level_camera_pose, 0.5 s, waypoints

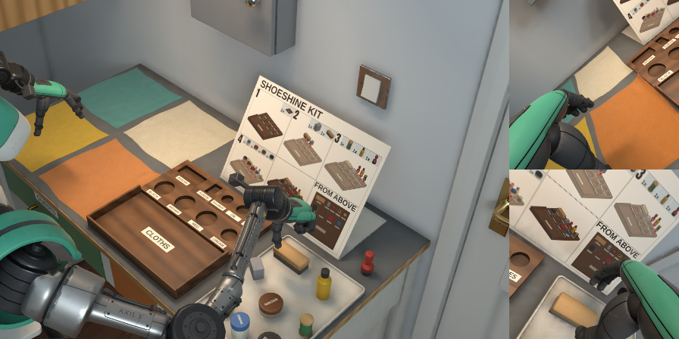R 88 1077 1041, 0 100 1, 71 -1 70, 62, tips 15 9 124, 24 86 125, 6 85 125, -10 40 66, -21 39 59. L -481 959 1311, 0 100 0, -74 0 -67, 96, tips 15 12 123, 21 -106 124, 4 -106 125, -13 -107 122, -28 -104 102. Base. Camera 1172, 0 65 76, 100 -1 0
R522769510500600501571499570062t500500500i500500500m500500500r500500500l500500500 L380740578500600500426500433096t500500500i500500500m500500500r500500500l500500500 B500500500

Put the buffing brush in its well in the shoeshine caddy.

R522772510500600501571499570056t500502500i499499500m500498500l501500501
